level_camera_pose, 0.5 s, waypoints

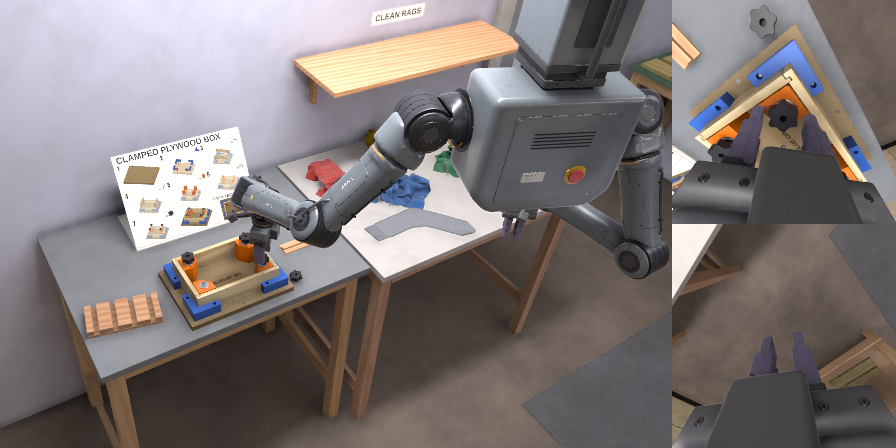R 613 1192 1431, 0 100 0, 100 0 -2, 22. L -105 1296 1387, 0 100 0, -22 0 -97, 47. Base. Camera 1420, 5 64 76, 100 -8 0
R653798608500600500600500498022 L474824597500600500478500403047 B500500500

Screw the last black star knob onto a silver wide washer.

L478818598499600500572500431058
